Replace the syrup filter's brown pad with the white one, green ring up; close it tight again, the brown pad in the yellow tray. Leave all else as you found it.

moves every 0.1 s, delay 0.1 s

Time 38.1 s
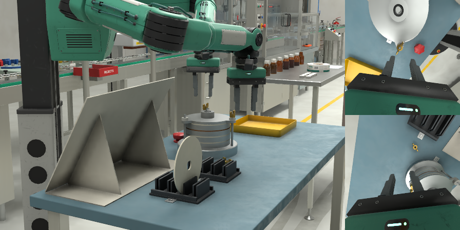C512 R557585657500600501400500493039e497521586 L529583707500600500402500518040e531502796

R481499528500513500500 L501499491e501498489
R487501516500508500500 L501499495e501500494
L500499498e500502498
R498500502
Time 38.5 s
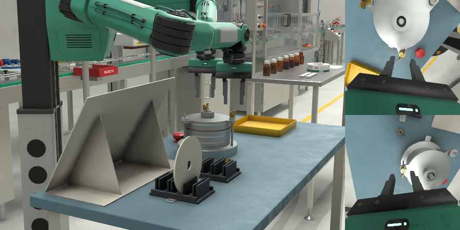C512 R550584670500600500401500516039e501524590 L531583703500600500402500518040e531501792

hold
hold
R505502499 L492502503
R513505496 L485505506
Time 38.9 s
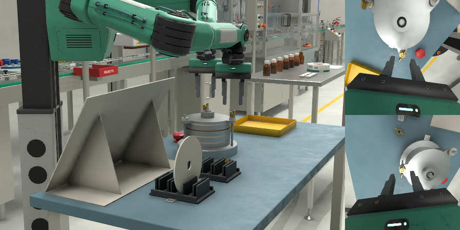C512 R550584670500600500401500516039e501524591 L530583703500600500402500518040e531501792

R519507495 L480508508
R521509495 L478510508
R515511496 L483512506
R507511500 L491512502
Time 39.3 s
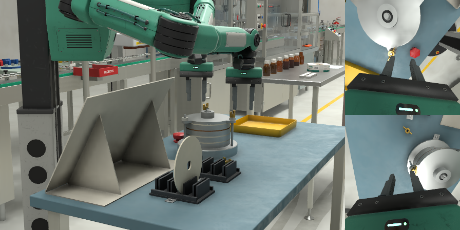C512 R558588667499600500401500516039e503525593 L522588705500600500402500518040e531504793

R503507510 L493506492
R501501518 L495501483
R492499519 L505499483
R482499514 L516499488
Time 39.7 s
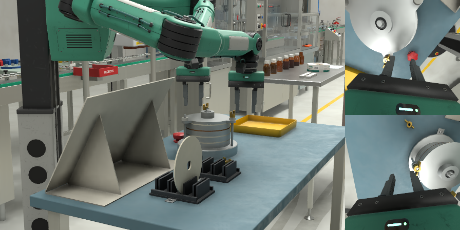C512 R560591672500600500401500516039e506527596 L521590701500600500402500518040e531506789

R476499506 L521499497e500499498
R474499497 L523499506
R480499486 L519499516
R492499479 L508499523
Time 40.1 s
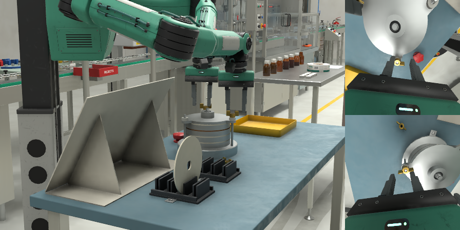C512 R552591671501600500401501515039e503527594 L528590701499600500402499518039e531506788

R505499480 L496499523
R515499486 L484499518
R520498497 L478499506
R520498507 L477499495
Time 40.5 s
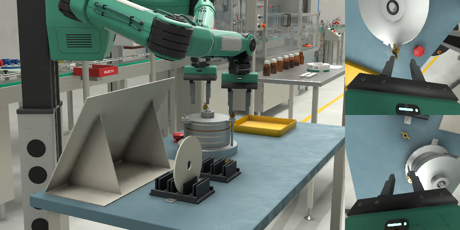C512 R555591664499600500401499516040e500526590 L526590709500600500402500518040e531505796

R515498517500500499500 L483499485e502499482
R506498522e515499516 L491499479
R494498522e510499512 L502499479
R484498519 L513499484
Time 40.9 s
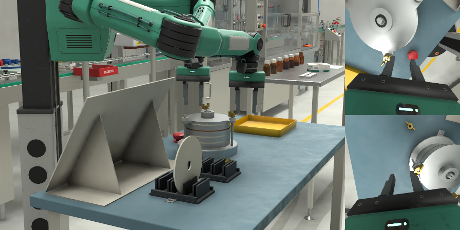C512 R560591671500600500401500516039e505526595 L520590702500600500402500518039e531505790

R478499508 L519499495
R477499498 L521498505
R483500487 L516498515
R491499480 L507499522
